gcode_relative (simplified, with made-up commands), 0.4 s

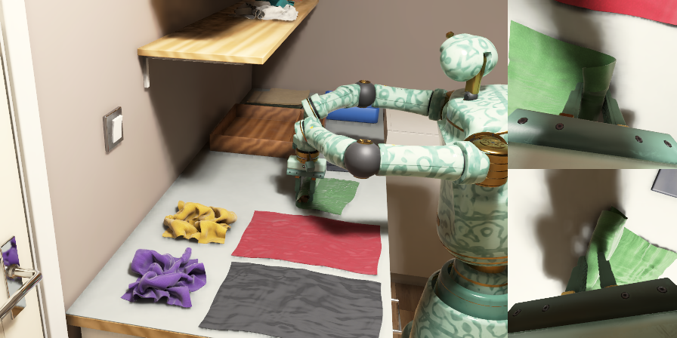R 572 -54 47, 1 0 -100, -86 -51 -1, 19. L 572 72 14, -1 1 -100, 100 -5 -1, 30. Base. Camera 466 1579 740, 16 -91 -39, -98 -19 3

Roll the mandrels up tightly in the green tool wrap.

T1 G91 G1 X0.6 Y0.2 Z-1.8
T2 G91 G1 X0.0 Y0.0 Z0.0 A0.0 B0.0 C0.0 S28.2
